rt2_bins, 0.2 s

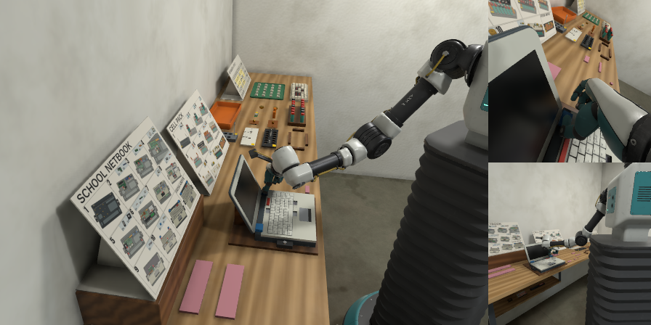R 421 -523 49, 17 -17 -97, -71 -71 0, 21, tips 17 22 106, 17 71 108, 7 44 74, -10 40 66, -22 39 59. Base. Camera 1197 319 810, -54 -68 -50, -79 61 3

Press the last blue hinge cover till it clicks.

0 128 129 123 128 128 126 199 128 128 128 128 128 128 128 128 128 128 128 128 128 128 128 128 128 128
